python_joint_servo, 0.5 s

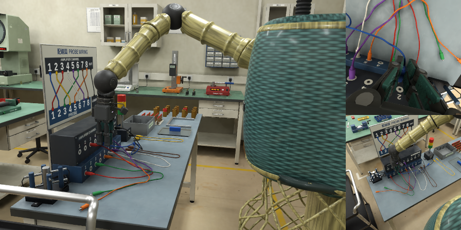R joints 119 17 47 103 -69 -52 68, 716 8 150, 5 0 -100, -3 100 0, 12. Torso joints 688. Base. Camera 256 945 492, 19 -95 -22, -98 -21 3
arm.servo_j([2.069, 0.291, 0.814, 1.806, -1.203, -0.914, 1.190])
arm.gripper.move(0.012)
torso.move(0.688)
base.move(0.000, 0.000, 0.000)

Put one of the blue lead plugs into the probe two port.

arm.servo_j([1.961, 0.228, 0.761, 1.756, -1.287, -0.815, 1.240])
arm.gripper.move(0.000)
